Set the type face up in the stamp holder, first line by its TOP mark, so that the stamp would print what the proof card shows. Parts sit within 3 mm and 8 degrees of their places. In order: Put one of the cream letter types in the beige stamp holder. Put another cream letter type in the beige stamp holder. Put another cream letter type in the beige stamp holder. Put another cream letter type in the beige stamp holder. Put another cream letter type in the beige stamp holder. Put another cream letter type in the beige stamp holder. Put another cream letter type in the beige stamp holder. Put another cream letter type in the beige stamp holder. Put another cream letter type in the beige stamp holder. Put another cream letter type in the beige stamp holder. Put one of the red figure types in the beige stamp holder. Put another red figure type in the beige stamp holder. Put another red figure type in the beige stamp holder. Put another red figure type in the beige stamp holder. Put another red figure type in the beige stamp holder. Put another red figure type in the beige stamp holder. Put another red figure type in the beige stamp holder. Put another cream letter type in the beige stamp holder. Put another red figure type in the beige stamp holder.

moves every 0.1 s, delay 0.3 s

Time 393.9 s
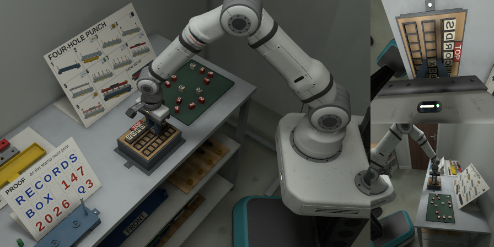C549 R478780485501600499423501564029e538653473

R501492500
R501487502500499500500
R502485504500497500500
R508488511500491500500
R516494520500482500500
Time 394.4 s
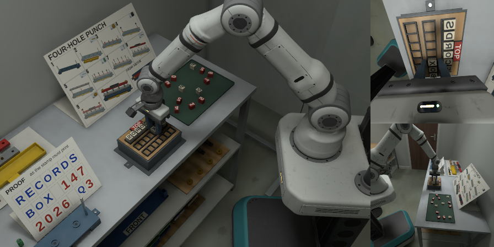C549 R478779485501600499423501564030e539652472

R525499531500472500500
R532500540500464500500
R536502546500459500500
R537505548500457500500
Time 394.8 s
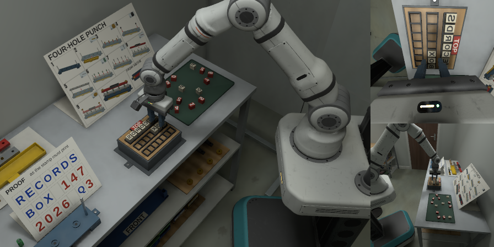C549 R482774490501600499415501552030e543649474

R536513547500457500500
R536521545501459500500
R530525538501465500500
R522525528501474499500
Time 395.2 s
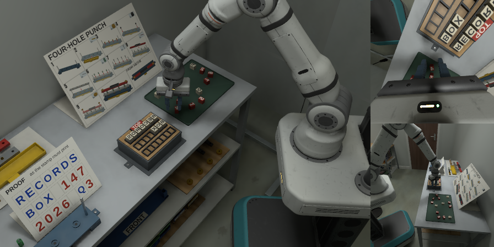C549 R497776508500600499400500496030e550646485

R513520517501484499500
R506511508500492500500
R502504502500497500500
R501501500
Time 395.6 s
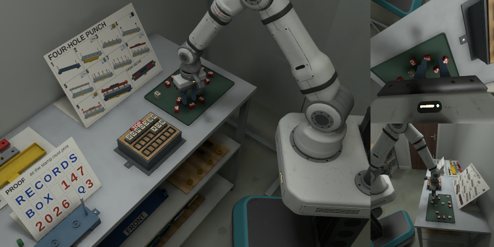C549 R509785525500600500415500447030e551650496

hold
hold
R501503500500501500500
R501508500500502500500
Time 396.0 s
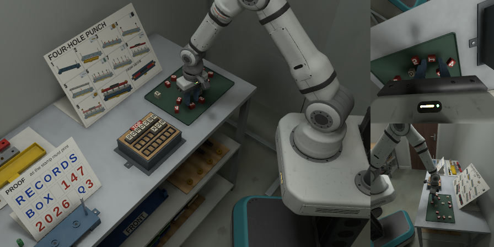C549 R511789527500600500419500441030e551651499

R501512500500502500500
R501512500
R500510500500501500500
R500507500
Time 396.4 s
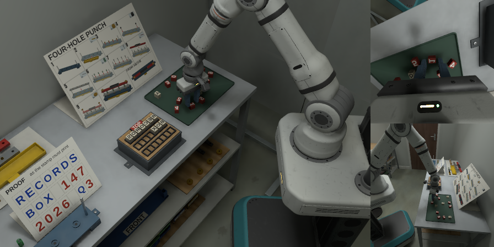C549 R511791527500600500418500443030e550652499

hold
hold
R500500500500500500470
hold
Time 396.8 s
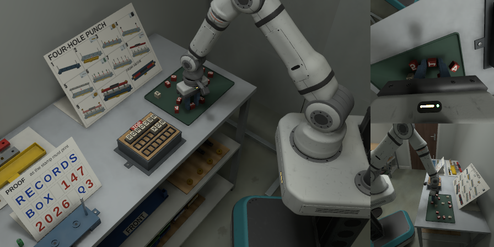C549 R511795527500600500417500444030e548655501

hold
hold
hold
hold
hold
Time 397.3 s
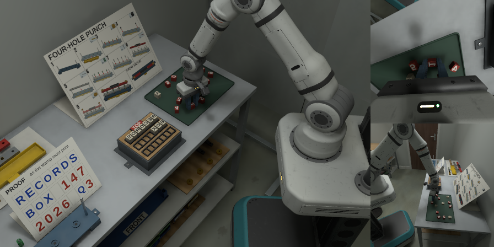C549 R511795527500600500417500444022e548655501

hold
R500496500
R500490500
R500478499
R498468497500502500500
R492461490499508500500
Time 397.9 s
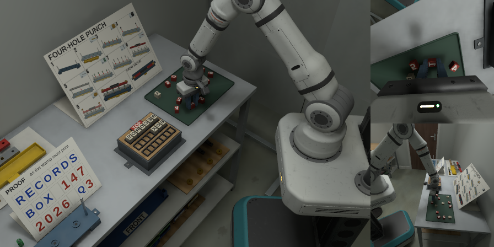C549 R511794527500600500417500444021e548655501

R485460481498514500500
R476469470497522499500
R469480461496529499500
R464491455495533499500
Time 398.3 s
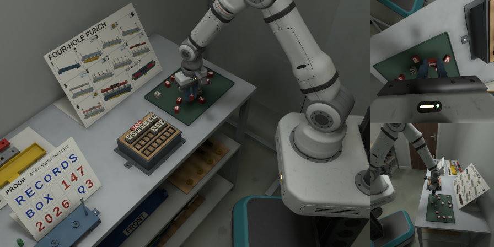C549 R509779524500600499413499451021e554647495

R462497452494535499500
R462500451494536498500
R462501452494536497500
R463501454495535496500
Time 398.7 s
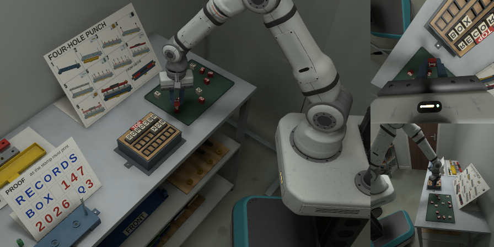C549 R495772506500600493400500493021e552644485

R466501457495533496500
R473501466496526497500
R481502476497518498500
R489507487498510499500
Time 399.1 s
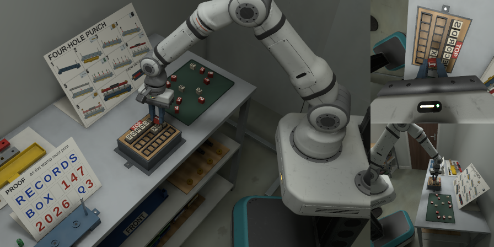C549 R479772486500599486410507544021e543649478

R496512495499504500500
R499511499
R500508500
hold
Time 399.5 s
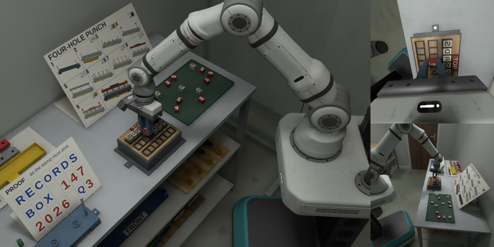C549 R472774477500598482423512563021e538653473

hold
hold
hold
hold
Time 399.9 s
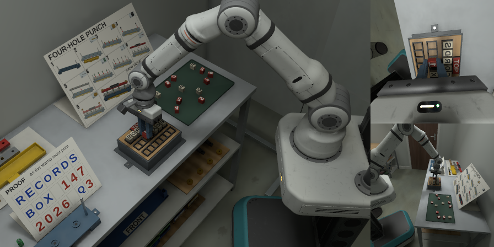C549 R472777477499598482424511564021e536655474

R501501500
R501504500
R500505500
R500504501
R500502502
R500502502504500500500
R500503501509500499500
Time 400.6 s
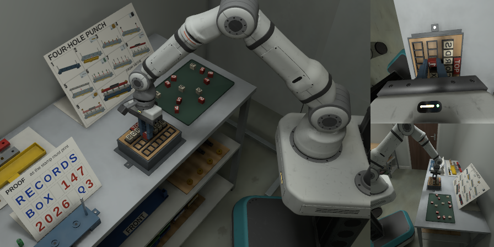C549 R472778477499598482424511564021e536655474

R500505499511500499500
R500506498510500499500
R500506499508500500500
hold
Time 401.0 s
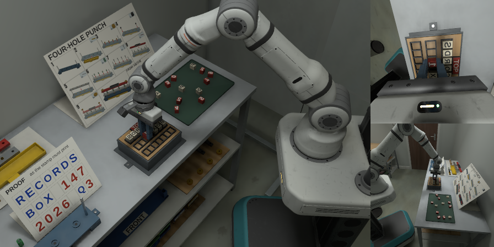C549 R472779477500599488424507564021e535655472

hold
hold
hold
R500499499500500500510
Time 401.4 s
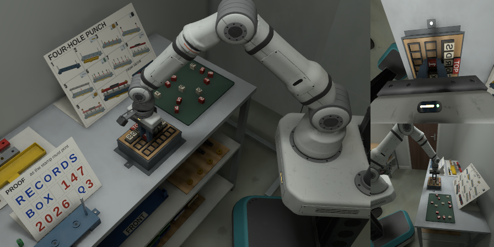C549 R472781477500600500424500565021e535656468

R500499500500500500509
hold
hold
R500497500
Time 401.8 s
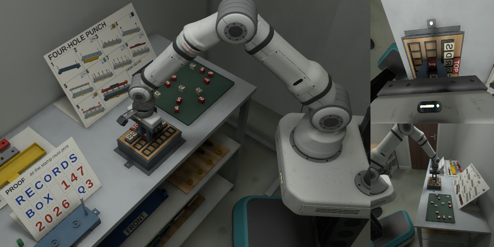C549 R472781477500600499424501565021e535656468

R500493500
R501488501500498500500
R502485503500495500500
R505487508500488499500
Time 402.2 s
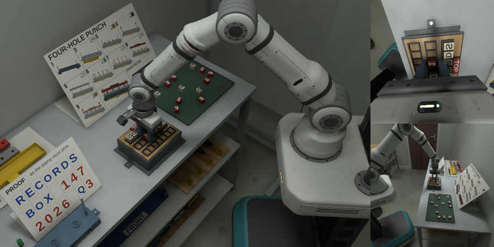C549 R472780477500600499424501565030e535655468

R509493515500479499500
R512498522500470500500
R514500526500464500500
R515500528500460500500
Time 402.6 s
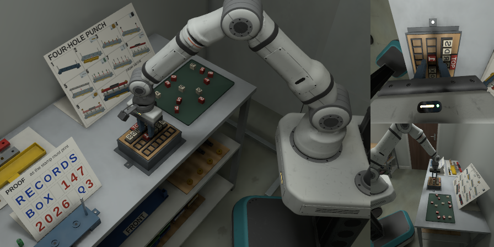C549 R473775479501600499418501557030e538652469

R516500528500458500500
R517500528500458500500
R516499529500458500500
R516500529500458500500
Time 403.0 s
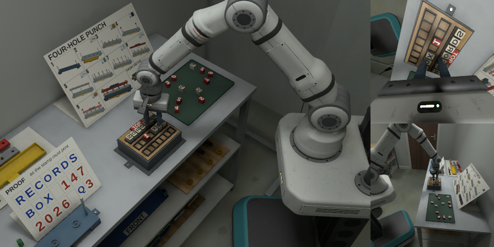C549 R478775489500600500400500509030e541650474

R516500529500459500500
R517502529501459500500
R517505529501458500500
R515511528501459499500
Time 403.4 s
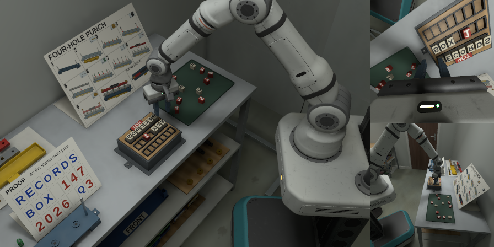C549 R485775502500600499414500448030e545649481

R515520527500461499500
R513525523500466500500
R510525517500474500500
R506520510501484500500
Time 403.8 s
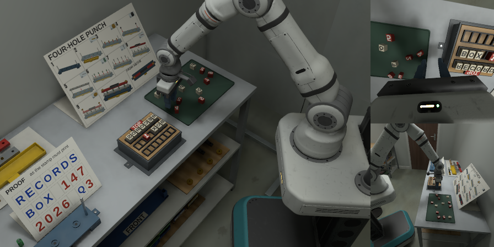C549 R493777514500600500460500408030e547649488

R503512505501492500500
R501505502
hold
R500500500500500500500
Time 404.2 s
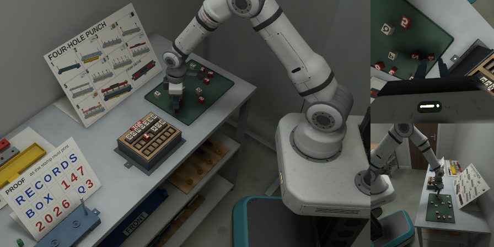C549 R497787522500600500499500400030e544655495

hold
hold
R500503500
R500507500
R500511500
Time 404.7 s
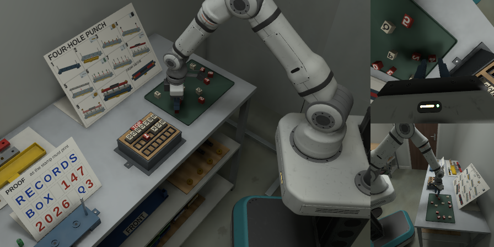C549 R497789523500600500502500400030e544655495

R500512500
R500510500
R500506500
R500503500
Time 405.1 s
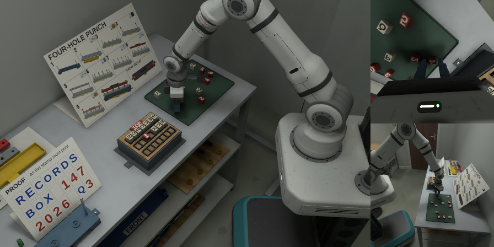C549 R497792522500600500502500400030e543657496

hold
hold
R500499500500500500470
hold
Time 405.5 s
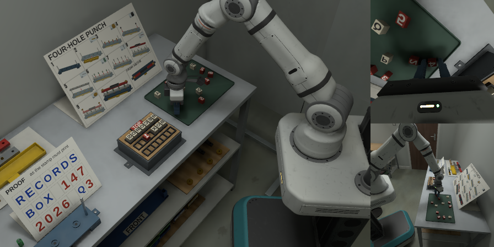C549 R497795522500600500502500400030e541659497

hold
hold
hold
hold
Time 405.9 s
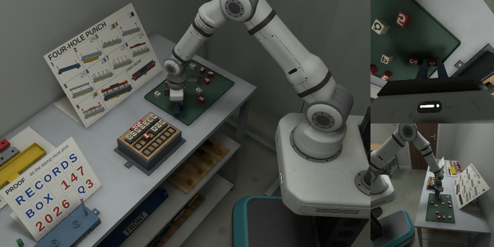C549 R497795522500600500502500400021e541659497

R500496500
R500491500
R500479498500502500500
R498468496499505500500
R495460491499512500500
R491460484498520500500
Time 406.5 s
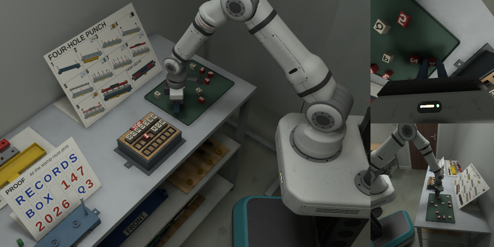C549 R497793523500600500502500400021e542658496

R487469477498530499500
R484481472497537499500
R482491470496540499500
R482498469496541499500
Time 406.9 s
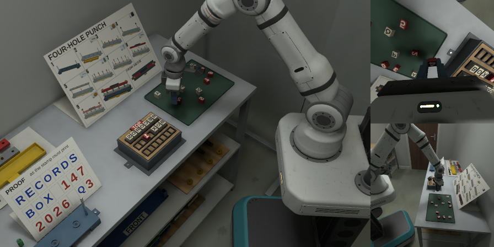C549 R495777518500600499484499401021e548649490

R482500469497542498500
R482500469497542497500
R482500468496541497500
R482500468496541497500
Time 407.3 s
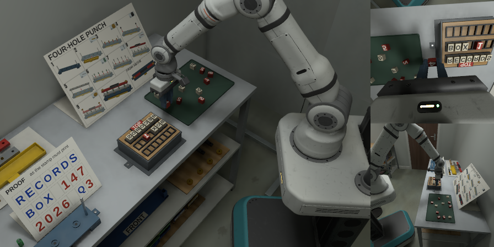C549 R487772506500600494432496427021e547648484

R482500469496542496500
R483500469496542495500
R483500469497541495500
R484500471497539495500
